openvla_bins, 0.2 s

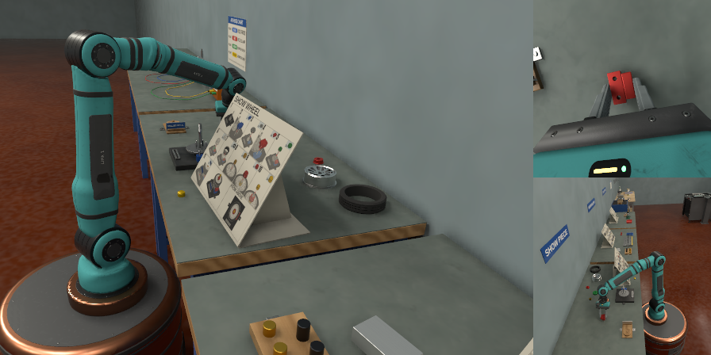R -164 -215 1739, -15 66 73, 96 -8 27, 38. Base. Camera 535, 4 -92 -40

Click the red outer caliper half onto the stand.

128 118 124 128 128 128 62 128 128 128
